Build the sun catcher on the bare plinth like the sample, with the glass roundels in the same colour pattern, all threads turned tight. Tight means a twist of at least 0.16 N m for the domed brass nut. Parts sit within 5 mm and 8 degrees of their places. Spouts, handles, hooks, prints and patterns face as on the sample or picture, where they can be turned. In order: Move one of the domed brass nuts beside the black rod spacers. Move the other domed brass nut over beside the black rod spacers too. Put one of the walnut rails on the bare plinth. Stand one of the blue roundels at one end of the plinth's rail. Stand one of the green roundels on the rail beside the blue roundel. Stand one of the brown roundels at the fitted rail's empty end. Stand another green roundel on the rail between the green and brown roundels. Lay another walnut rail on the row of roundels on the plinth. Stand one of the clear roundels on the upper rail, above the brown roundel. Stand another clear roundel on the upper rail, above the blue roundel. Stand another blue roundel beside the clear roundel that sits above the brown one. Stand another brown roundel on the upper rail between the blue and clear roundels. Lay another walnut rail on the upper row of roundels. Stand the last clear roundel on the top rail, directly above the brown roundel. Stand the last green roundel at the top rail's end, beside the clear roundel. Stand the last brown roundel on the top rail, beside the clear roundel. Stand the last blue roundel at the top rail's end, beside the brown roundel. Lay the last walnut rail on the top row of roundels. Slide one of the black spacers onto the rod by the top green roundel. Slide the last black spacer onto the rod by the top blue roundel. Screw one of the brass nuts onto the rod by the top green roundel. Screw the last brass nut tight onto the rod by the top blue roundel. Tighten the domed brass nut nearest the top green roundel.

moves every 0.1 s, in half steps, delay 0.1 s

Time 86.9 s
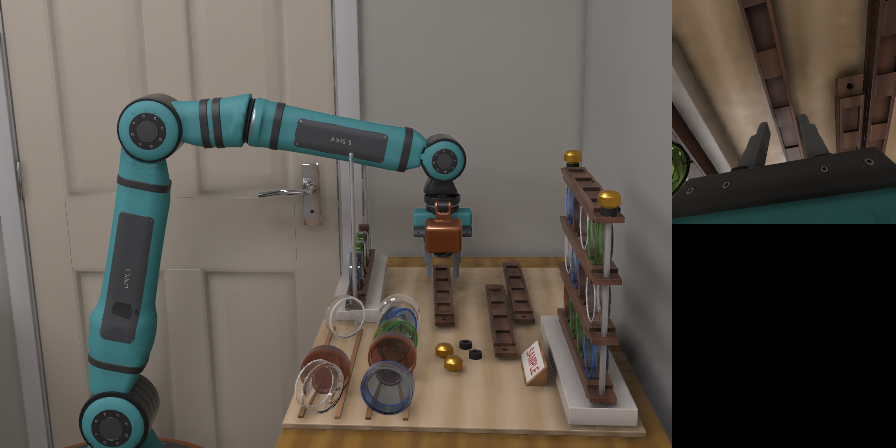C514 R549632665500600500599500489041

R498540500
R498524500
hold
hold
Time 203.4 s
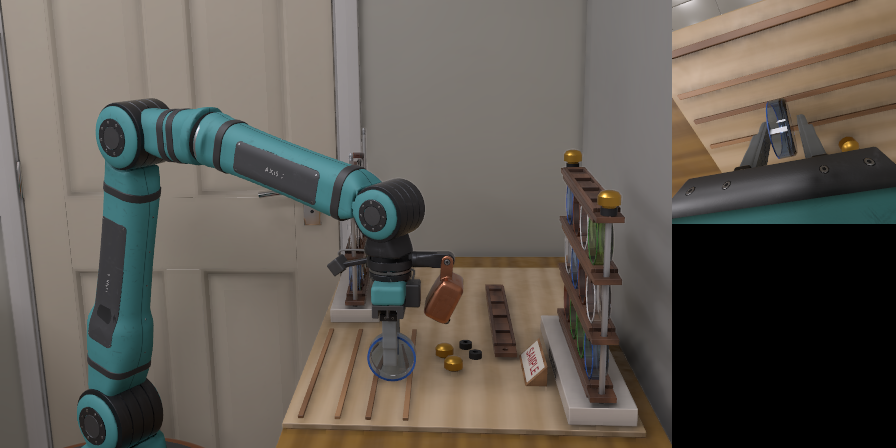C514 R517632568500600500516500599036

hold
hold
R500496502500500500464
hold
hold
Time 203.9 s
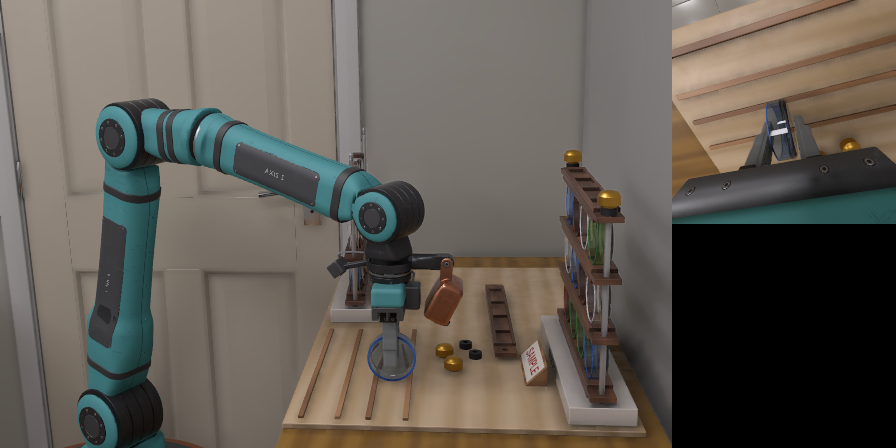C514 R517632568500600500516500599022

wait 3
R498488502
R498472502
R498440502
R497400505
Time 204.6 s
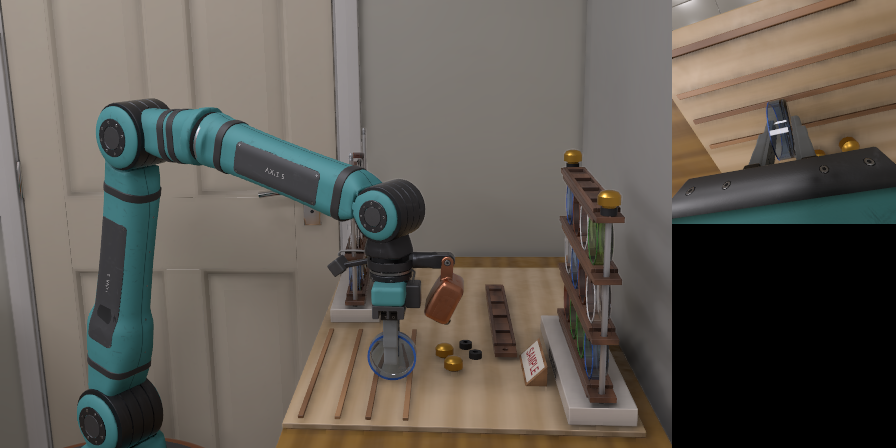C514 R517630568500600500516500599022

R487370520500506500500
R471358549500514500500
R453364583500524500500
R439378611500532500500
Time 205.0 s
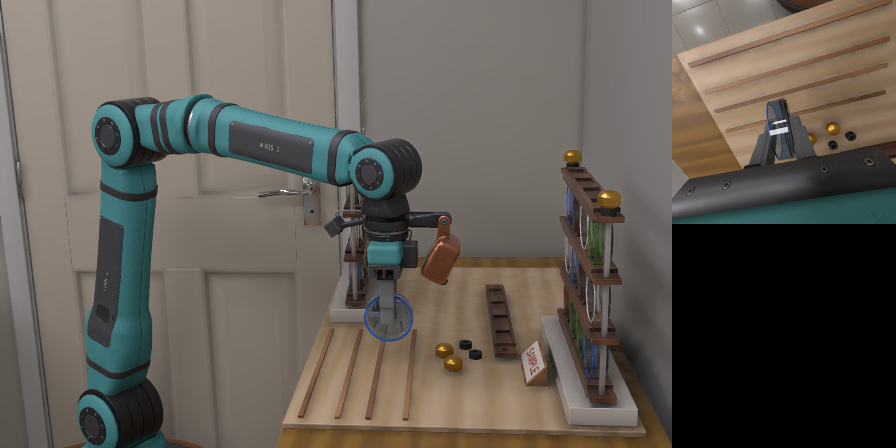C514 R515610572500600500520500598022

R431392632500538500500
R429406644500540500500
R432416651502542499500
R435420655502544499500
